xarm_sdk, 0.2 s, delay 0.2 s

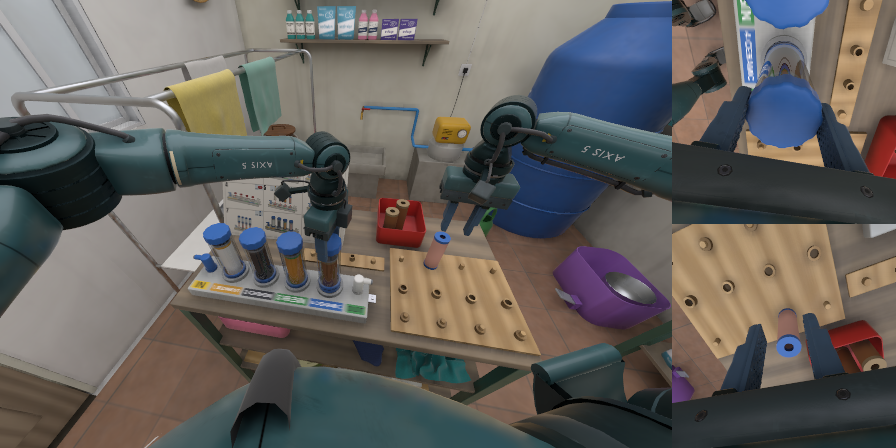R 391 -340 244, 0 1 -100, 49 87 1, 34. L 443 -78 195, 0 0 -100, 83 -56 0, 57. Base. Head -13 42. Camera 111 -19 561, 72 -16 -67, -22 -98 0
right.set_servo_cartesian([390.7, -340.2, 244.3, 179.6, -0.5, 150.6])
right.set_gripper_position(265)
left.set_servo_cartesian([443.0, -77.6, 194.7, -179.8, -0.1, 56.0])
left.set_gripper_position(442)
base.move(0.0, 0.0, 0.0)
head.move(-12.8, 42.0)

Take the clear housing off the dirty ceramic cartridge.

left.set_servo_cartesian([442.6, -77.7, 197.0, -179.9, -0.1, 83.6])
left.set_gripper_position(367)
